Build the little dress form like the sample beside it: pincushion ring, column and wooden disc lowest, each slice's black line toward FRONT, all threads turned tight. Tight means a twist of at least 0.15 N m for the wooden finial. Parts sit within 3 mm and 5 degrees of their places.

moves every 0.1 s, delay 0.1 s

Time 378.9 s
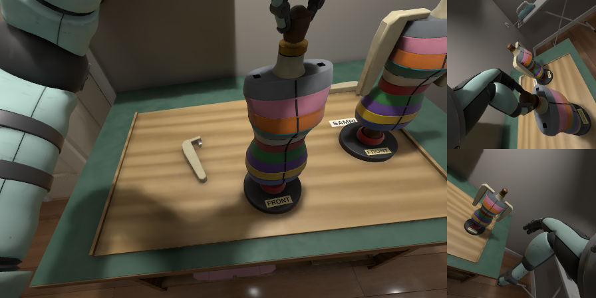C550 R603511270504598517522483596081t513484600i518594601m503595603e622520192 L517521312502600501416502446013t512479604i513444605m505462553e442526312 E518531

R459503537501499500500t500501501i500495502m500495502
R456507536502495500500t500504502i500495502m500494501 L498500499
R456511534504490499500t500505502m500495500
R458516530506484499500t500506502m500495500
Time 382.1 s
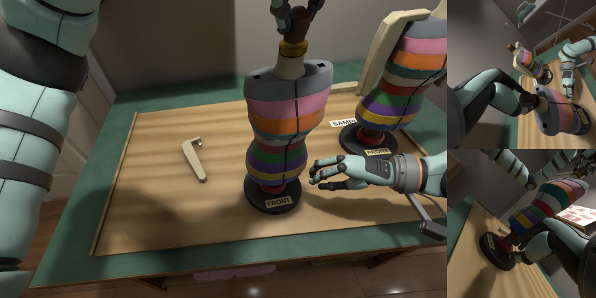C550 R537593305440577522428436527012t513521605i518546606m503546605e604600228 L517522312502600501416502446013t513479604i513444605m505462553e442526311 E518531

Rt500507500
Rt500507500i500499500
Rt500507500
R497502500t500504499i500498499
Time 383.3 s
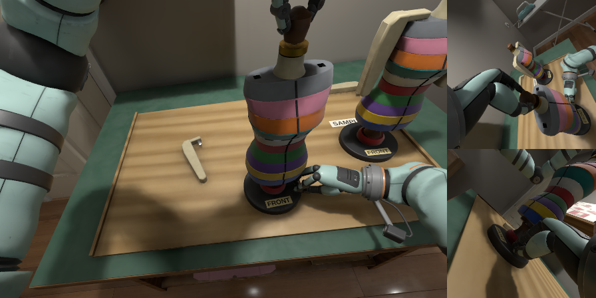C550 R530603307440576523429436527000t512534604i518540605m503541604e598606229 L517522312502600501416502446013t513479604i513444605m505462553e442526311 E518531

Rt502515494i499491496m501495498
Rt504527485i498483490m501491495
R498501500t505532479i497480487m501489493
R499503500t504524486i498487492m500492495
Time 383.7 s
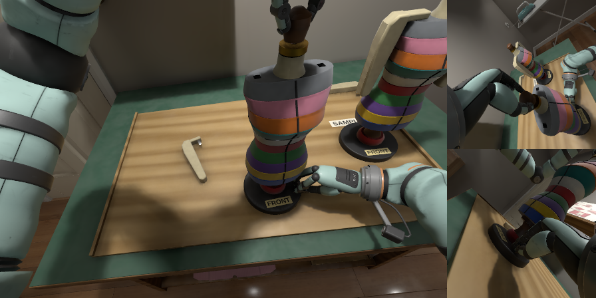C550 R530603307440577523428436527000t511539602i518537604m504540604e598606229 L517522312502600501416502446013t513479604i513444605m505462553e442526311 E518531

R499504499t503514492i500493496m500494497
R499505499t502506497i501496498m499495499
R500507500t502501499i503498499m498495499
R500509501t503500501i503499500m500495499
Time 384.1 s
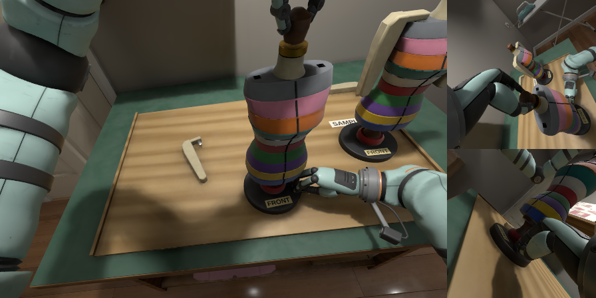C550 R529604307439576523429435527000t509540601i516537603m503543606e597607228 L517522312502600501416502446013t513478604i513443605m505462553e442526312 E518531

R499510500t502500501
Ri498497499
R498510500t502500501
hold
Rt503500501i498495498m501493497
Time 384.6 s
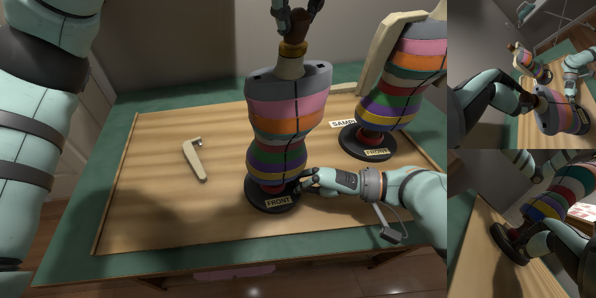C550 R530605308439576524429435527000t511541601i519539604m502544607e597607229 L517522313502600501416502446013t512478604i512443605m505462553e442526312 E518531

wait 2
R497510501 Lt500497499i500503499m500500501
R497511501 Lt500504500i500496500m500500502
Lt500505500i500496500
Lt501504500i500497500m500500502
Lm500500502
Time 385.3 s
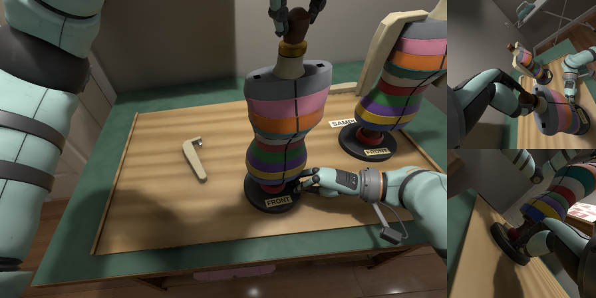C550 R530605308439575524429434527000t510542602i518540605m502545607e597607229 L517522312502600501416502446018t512481604i512439605m505463554e442526313 E518531

Lt502501500
Lt502499500i500501500m500500502
Lt501495500i500504500
Lt500491499i501509499
Lt500489499i501511499
Lt498491498i501510498m500500501
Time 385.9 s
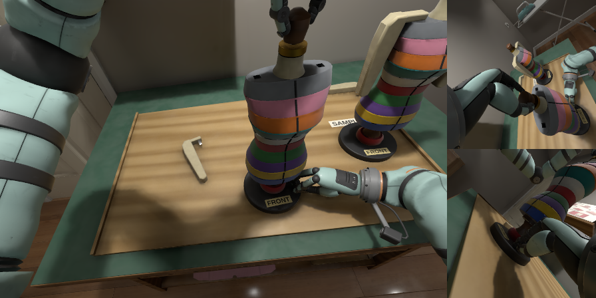C550 R530605308439575524429434527000t510542602i518540605m502545607e597607229 L517522313502600501416502446014t514479604i512441605m505463557e442526313 E518531

Lt497492498
Lt496492498i503510498
Lt495491498i504510498
Lt494490499i505511498
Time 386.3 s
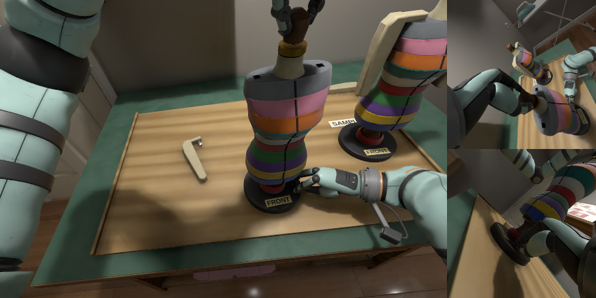C550 R530605308439575524429434527000t510542602i518540605m502545607e597607229 L517522312502600501416502446013t513478604i512442606m505463557e442526313 E518531

Lt494489499i505511498
Lt496488499i505512498
Lt497487498
Lt499487498i501511497
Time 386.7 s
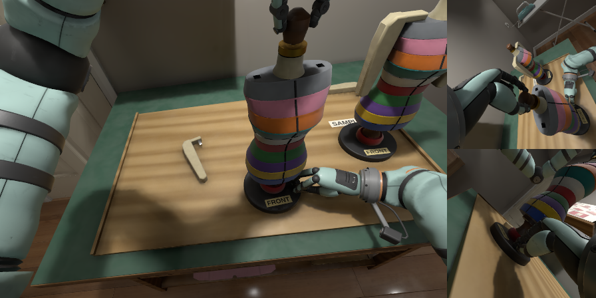C550 R530605308439576524429434527000t510542602i518540605m502545607e597607229 L517522312502600501416502446010t504476605i521446606m505463558e442526313 E518531

Lt496497499i503502499
Lt495500500i505499500
Lt496501500i504497500
Lt501504500i499494500
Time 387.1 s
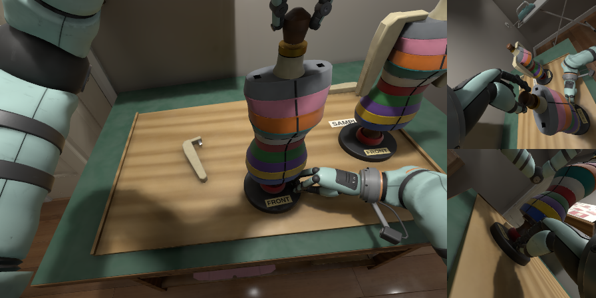C550 R530605308439576524429434527000t510542602i518540605m502545607e597607229 L517522313502600501416502446006t498474604i527448605m505463558e442526313 E518531

Lt509507500i492492500
Lt515508500i486492500
Lt515506499i486495500
Lt509500499i491501500
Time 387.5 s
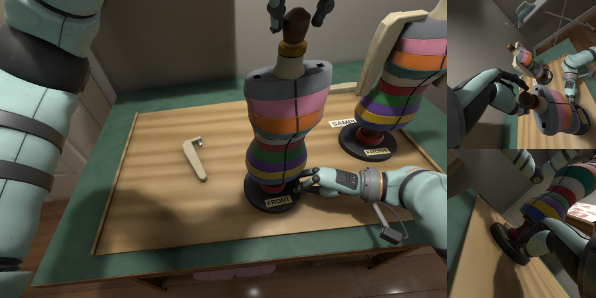C550 R530605308439576524429434527000t510542602i518540605m502545607e597607229 L517522312502600501416502446016t505480605i521440606m505463558e442526313 E518531

Lt504494499i497507499m500500501
Lt501489499i500511499
Lt499490498i502511498
Lt498492498
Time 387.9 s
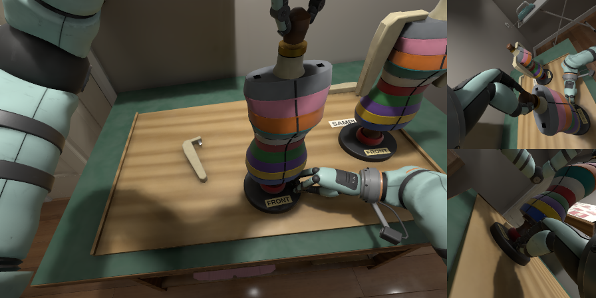C550 R530605308439576524429434527000t510542602i518540605m502545607e597607229 L517522312502600501416502446013t513478604i512442606m505463558e442526313 E518531

Lt497492498
Lt496491499i503510498
Lt495490499i505510498
Lt495489498i506511497
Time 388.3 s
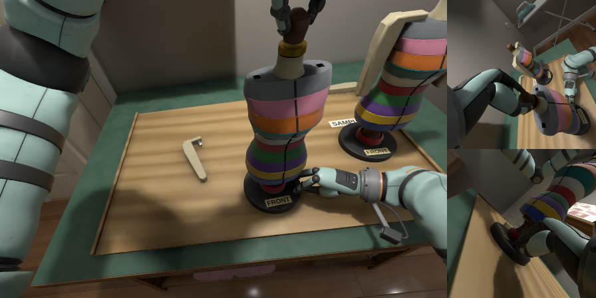C550 R530605308439576524429434527000t510542602i518540605m502545607e597607229 L517522312502600501416502446013t511478604i514442606m505463559e442526313 E518531

Lt496488498i505512497
R497511501 Lt497488498
Lt498487499i501511498
Lt496496500i503503500
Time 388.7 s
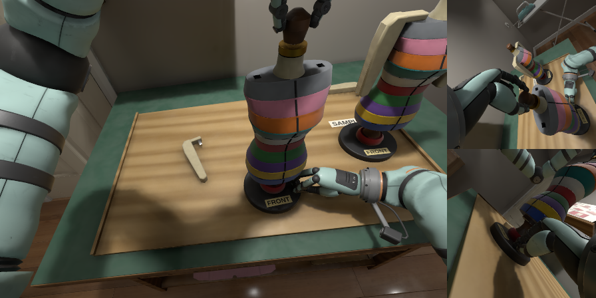C550 R530605308439576524429434527000t510542602i518540605m502545607e597607229 L517522312502600501416502446008t503475604i522446605m505463559e442526313 E518531

Lt495498500i504500500
Lt495501500i504498500
Lt499502500i502496500
Lt505506500i495493500
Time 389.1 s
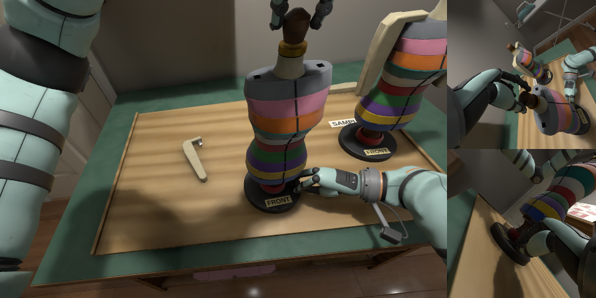C550 R530605308439576524429434527000t510542602i518540605m502545607e597607229 L517522313502600501416502446007t496474605i527447606m505463559e442526313 E518531

Lt513508500i488492500
Lt516507500i485494500
Lt512503499i489499500
Lt506496499i495505500
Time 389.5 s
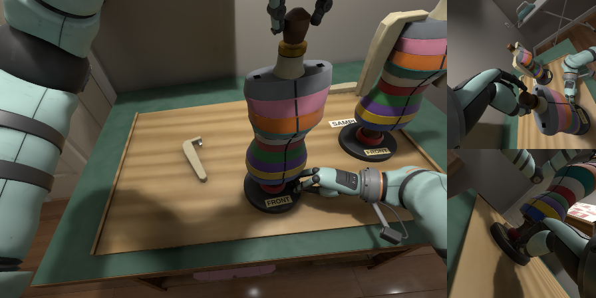C550 R530605308439576524429434527000t510542602i518540605m502545607e597607229 L517522312502600501416502446017t507481605i517439606m505463559e442526313 E518531

Lt502491499i500510499
Lt501489498i501511498
Lt498492498
Li502510498
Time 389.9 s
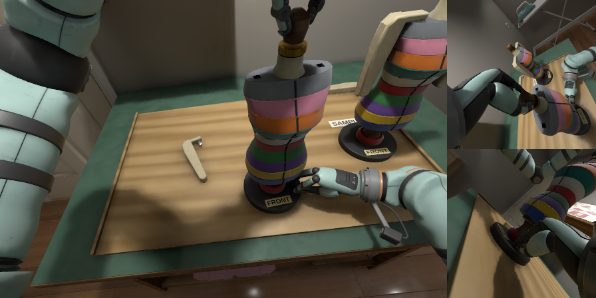C550 R530605308439576524429434527000t510542602i518540605m502545607e597607229 L517522312502600501416502446013t513478604i512442606m505463559e442526313 E518531

Lt496492498i503510498
Lt496491499i505510498
Lt495490499i506511498
Lt495488498i505511497
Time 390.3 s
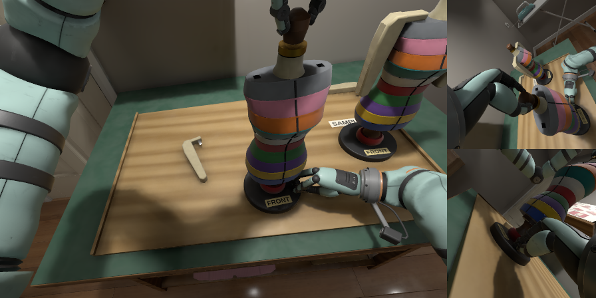C550 R530605308439576524429434527000t510542602i518540605m502545607e597607229 L517522312502600501416502446013t510478604i515443606m505463559e442526313 E518531

Lt496487498i503512497
Lt498487499i502511498
Lt500488499i501511498
Lt496498500i503501500
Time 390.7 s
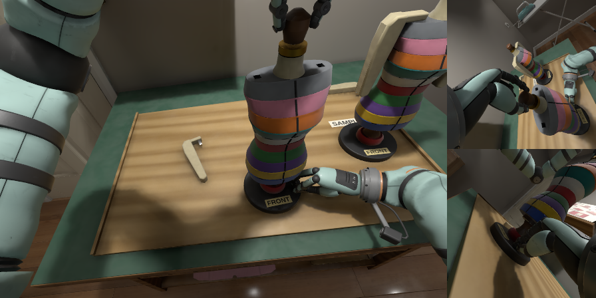C550 R530605308439576524429434527000t510542602i518540605m502545607e597607229 L517522312502600501416502446007t501475605i523447606m505463559e442526313 E518531

Lt495501500i504498500
Li503496500
Lt502504500i498494500
Lt510507500i491492500
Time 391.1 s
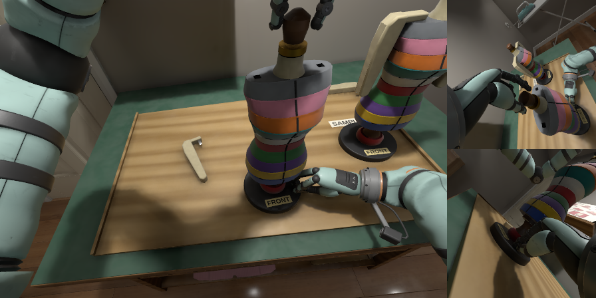C550 R530605308439576524429434527000t510542602i518540605m502545607e597607229 L517522313502600501416502446007t496475604i528447606m505463559e442526313 E518531

Lt515508500i485493500
Lt514505499i487497500
Lt509499499i493502499
Lt504493499i498508499
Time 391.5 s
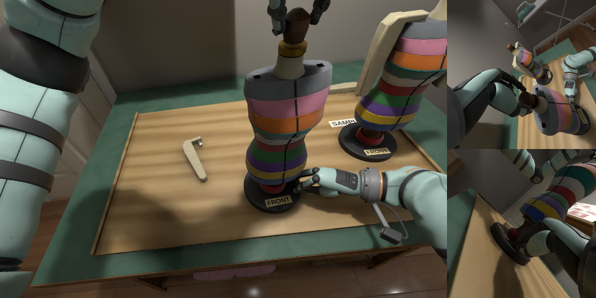C550 R530605308439576524429434527000t510542602i518540605m502545607e597607229 L517522312502600501416502446018t510481605i514439606m505463559e442526313 E518531

Lt501489498i501511498
Lt498491499i501510499
hold
Lt497492498i503510498
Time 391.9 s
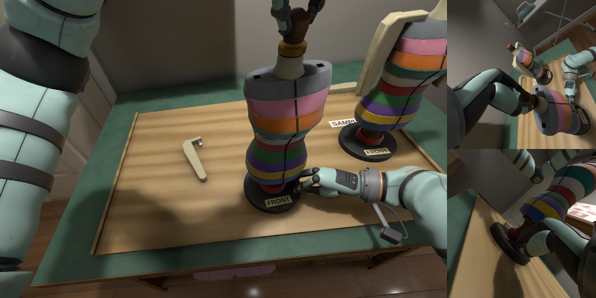C550 R530605308439576524429434527000t510542602i518540605m502545607e597607229 L517522312502600501416502446013t513478604i512442606m505463559e442526313 E518531

Lt496491498i504510497
Lt495490498i505511497
Lt495489498i505511497
Lt495488499i504511498
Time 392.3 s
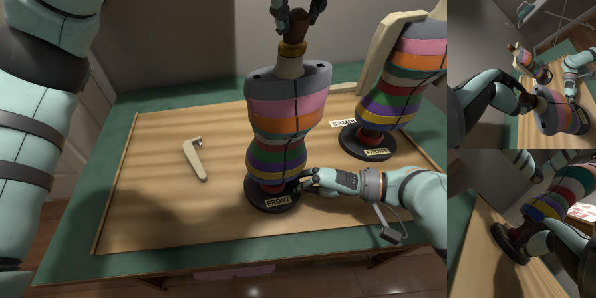C550 R530605308439575524429434527000t510542602i518540605m502545607e597607229 L517522312502600501416502446012t509478604i516443606m505463559e442526313 E518531

Lt497487499i503512498
Lt499487499
Lt496496500i503502500
Lt495499500i504499500
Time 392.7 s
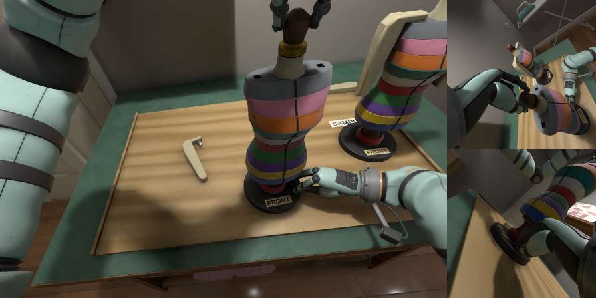C550 R530605308439576524429434527000t510542602i518540605m502545607e597607229 L517522312502600501416502446007t501475605i523447606m505463559e442526313 E518531

Lt496501499i505498500
Lt500503500i501496500
Lt507507500i494493500
Lt514508500i487492500
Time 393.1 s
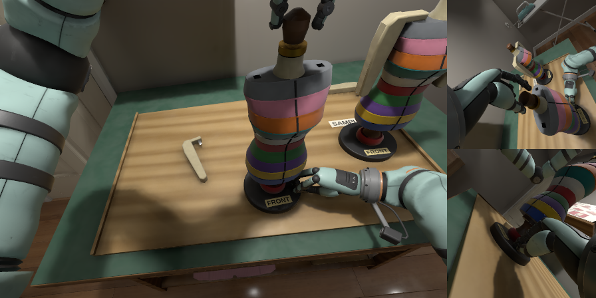C550 R530605308439576524429434527000t510542602i518540605m502545607e597607229 L517522313502600501416502446007t496474604i528446606m505463559e442526313 E518531

Lt516506500i485494500
Lt511502499i490499499
Lt505495499i496506499
Lt502490498i500510498
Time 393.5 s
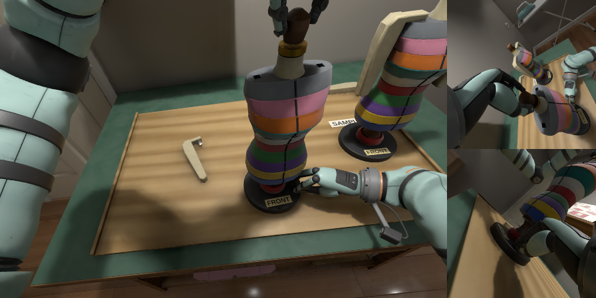C550 R530605308439576524429434527000t510542602i518540605m502545607e597607229 L517522312502600501416502446018t512481605i513439606m505463559e442526313 E518531

Lt501490499i501511499
Lt498492499
Lt497492498i502510498
Lt496491498i504510498
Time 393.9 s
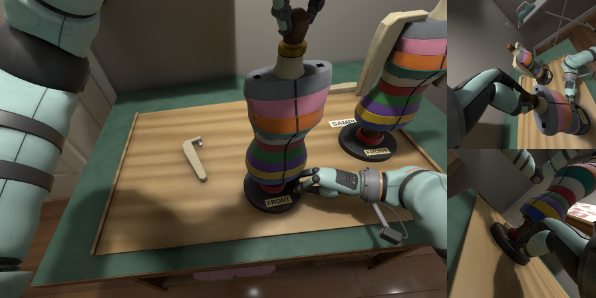C550 R530605308439576524429434527000t510542602i518540605m502545607e597607229 L517522312502600501416502446013t513478605i512442606m505463559e442526313 E518531

Lt495491498i505510497
Lt495489498i505511497
Lt495488498i504511497
Lt496487499i503511498
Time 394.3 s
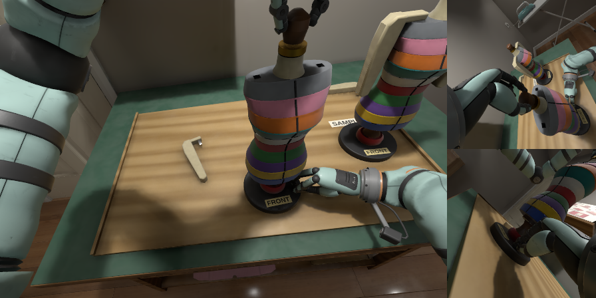C550 R530605308439575524429434527000t510542602i518540605m502545607e597607229 L517522312502600501416502446012t507477604i518444606m505463559e442526313 E518531

Lt498487499i502511498
Li500511498
Lt496498499i504500500
Lt495501499i505497500
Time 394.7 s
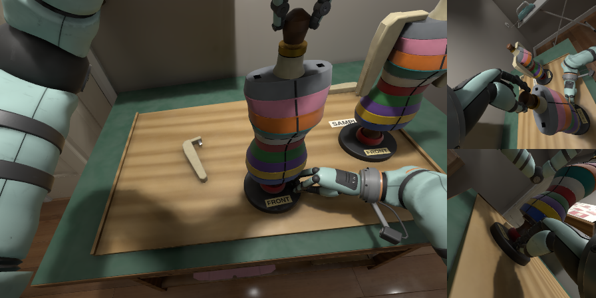C550 R530605308439576524429434527000t510542602i518540605m502545607e597607229 L517522312502600501416502446005t500473605i525449606m505463559e442526313 E518531

Lt497502500i503496500
Lt504506500i497493500
Lt511508500i489492500
Lt516507500i485493500
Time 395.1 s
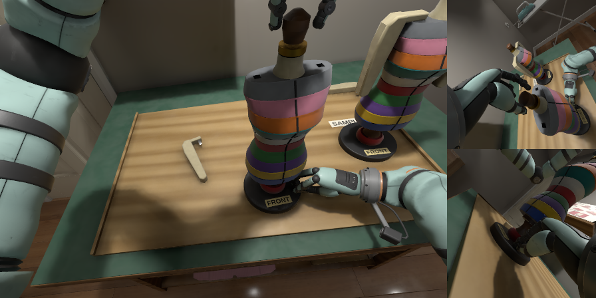C550 R530605308439576524429434527000t510542602i518540605m502545607e597607229 L517522312502600501416502446011t499477605i526443606m505463559e442526313 E518531

Lt513503500i488498500
Lt508498499i494504499
Lt503492499i499509499
Lt501489498i501511498
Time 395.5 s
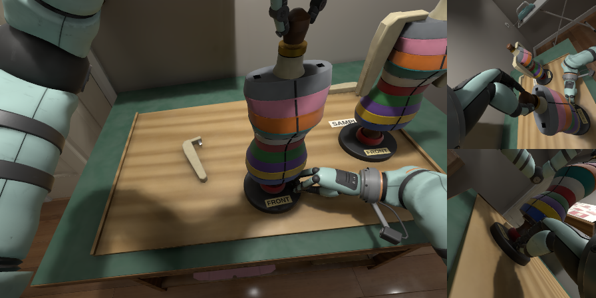C550 R530605308439576524429434527000t510542602i518540605m502545607e597607229 L517522312502600501416502446016t513480604i512441605m505463559e442526313 E518531

Lt498491499
Lt497492498i501509498
Lt496492498i502510498
Lt495491498i504510498
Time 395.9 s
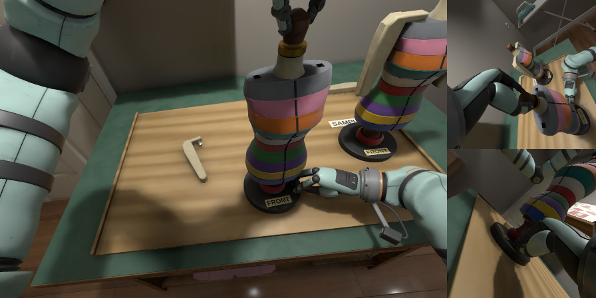C550 R530605308439576524429434527000t510542602i518540605m502545607e597607229 L517522312502600501416502446013t512477604i513442605m505463559e442526313 E518531

Lt495490498i506511498
L499500502t495489499i506511498
Lt496488499i504512498
Lt497487499i502511498
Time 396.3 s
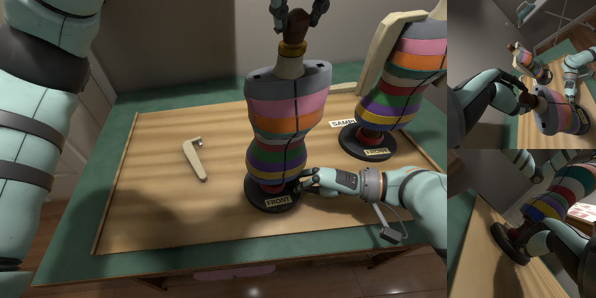C550 R530605308439576524429434527000t510542602i518540605m502545607e597607229 L517522313502600501416502446010t505477605i521445606m505463559e442526313 E518531

Li500511498
Lt496497499i503501499
Lt495499499i504498499
Lt496501500i504497500
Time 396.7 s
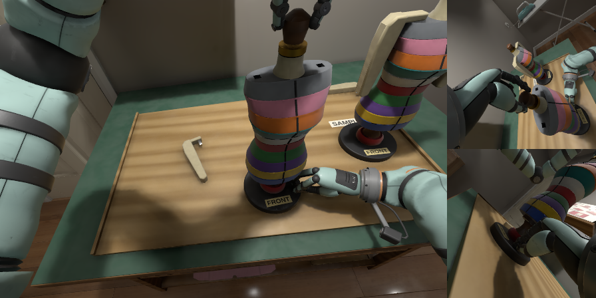C550 R530605308439576524429434527000t510542602i518540605m502545607e597607229 L517522313502600501416502446006t499474605i526449605m505463559e442526313 E518531

Lt501504500i500494500
Lt508507500i492492500
Lt515507500i486493500
Lt515506499i486495500
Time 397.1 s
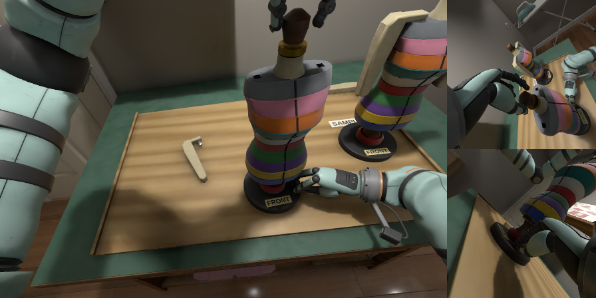C550 R530605308439576524429434527000t510542602i518540605m502545607e597607229 L517522313502600501416502446014t501478605i523441605m505463559e442526313 E518531

Lt510500499i492501500
Lt504494499i497507500
Lt501490499i500511499
Lt498490499i501511499
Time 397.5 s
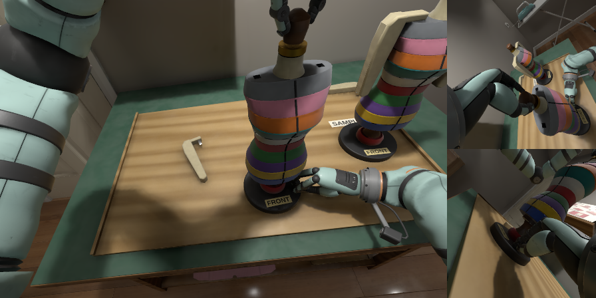C550 R530605308439576524429434527000t510542602i518540605m502545607e597607229 L517522313502600501416502446014t513479604i512441606m505463559e442526313 E518531

Li502509498
Lt497492498
Lt496491498i503510497
Lt495490498i504510498
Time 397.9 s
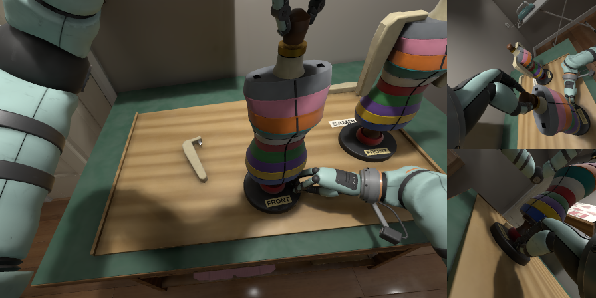C550 R530605308439576524429434527000t510542602i518540605m502545607e597607229 L517522313502600501416502446013t512478604i513443606m505463559e442526313 E518531

Lt495489498i506511497
Lt495488499i505511498
Lt497487499i504511498
Lt498487499i501511498
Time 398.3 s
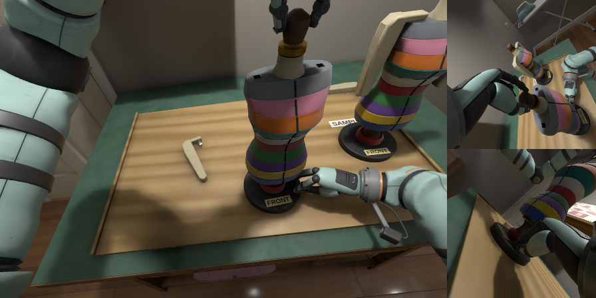C550 R530605308439576524429434527000t510542602i518540605m502545607e597607229 L517522313502600501416502446009t503476605i521446606m505463559e442526313 E518531

Lt496496499i503503499
Lt496499499i504500499
Lt496500499i505498500
Lt499502500i502496500
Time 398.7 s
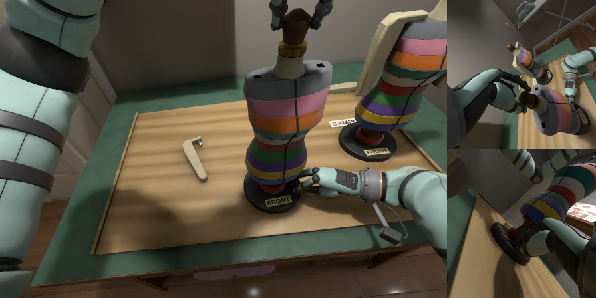C550 R530605308439576524429434527000t510542602i518540605m502545607e597607229 L517522313502600501416502446006t498474604i526448605m505463559e442526313 E518531

Lt505506500i495493500
Lt512508500i488492500
Lt516507500i485494500
Lt512502500i489498500
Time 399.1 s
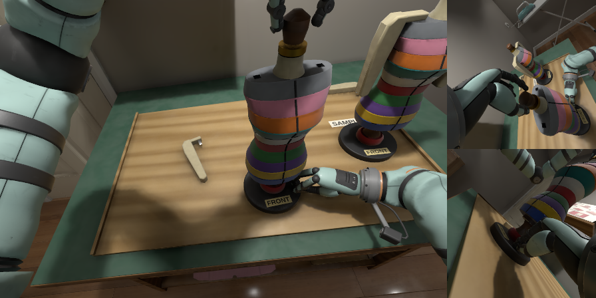C550 R530605308439576524429434527000t510542602i518540605m502545607e597607229 L517522313502600501416502446016t505480604i520440605m505463559e442526313 E518531

Lt507496499i495504500
Lt502491498i499509499
Lt501489498i501511498
Lt498491499
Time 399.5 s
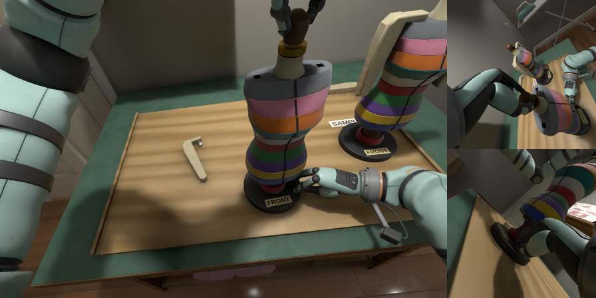C550 R530605308439576524429434527000t510542602i518540605m502545607e597607229 L517522313502600501416502446013t514478604i512442605m505463559e442526313 E518531

Li502509498
Lt496491498i503510498
Lt495491498i504510498
Lt494490498i505511498
Lt494489499i505511498
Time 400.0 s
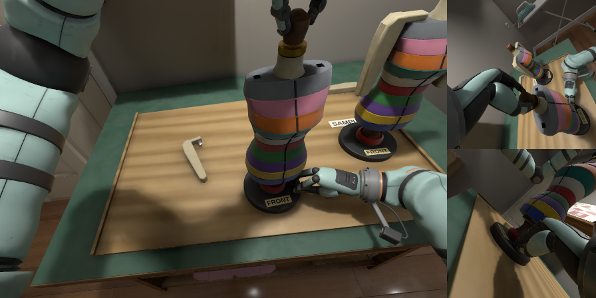C550 R530605308439576524429434527000t510542602i518540605m502545607e597607229 L517522313502600501416502446013t511478604i514442606m505463559e442526313 E518531

Lt496487499i504512498
Lt498487499i503511498
Lt500487498i501510497
Lt496497499i503501499
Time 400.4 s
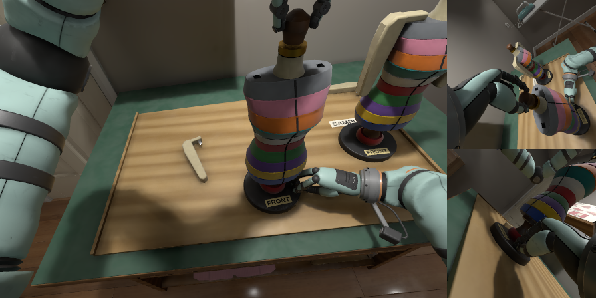C550 R530605308439576524429434527000t510542602i518540605m502545607e597607229 L517522313502600501416502446008t502476605i522447606m505463559e442526313 E518531

Lt495500499i504498500
Lt496502500i503496501
Lt502505500i498494500
Lt510507500i491492500
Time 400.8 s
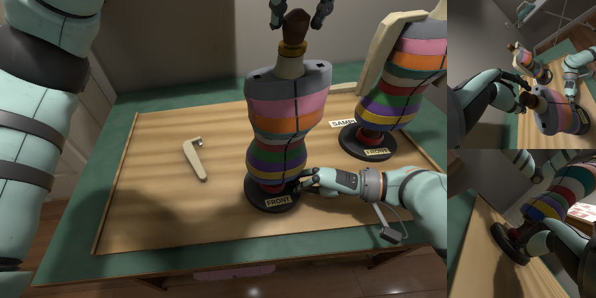C550 R530605308439576524429434527000t510542602i518540605m502545607e597607229 L517522313502600501416502446007t497474604i527448605m505463559e442526313 E518531

Lt516507500i486493500
Lt514504499i487496500
Lt509499499i493502499
Lt504493499i498508499
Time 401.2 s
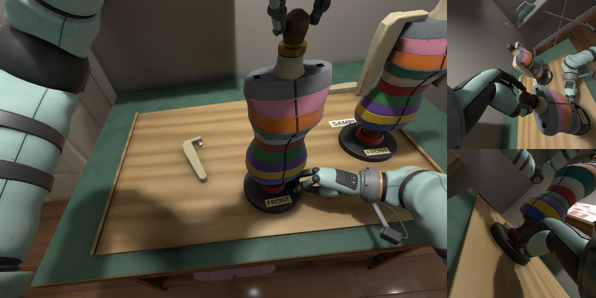C550 R530605308439576524429434527000t510542602i518540605m502545607e597607229 L517522313502600501416502446018t510481605i515439606m505463559e442526313 E518531

Lt501490499i501511499
Lt498491499i501510499
hold
Lt496492498i502509498
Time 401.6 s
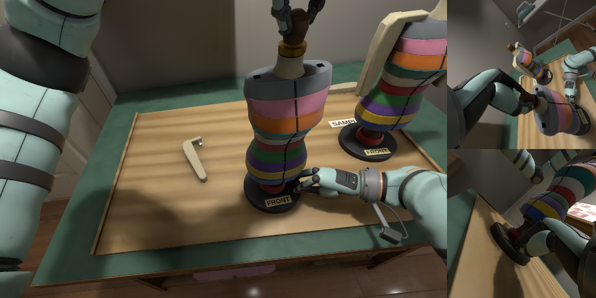C550 R530605308439576524429434527000t510542602i518540605m502545607e597607229 L517522313502600501416502446013t514478604i513442606m505463559e442526313 E518531

Lt496491498i504510498
Lt495490498i505510497
Lt494489498i505511497
Lt495488499i504511498
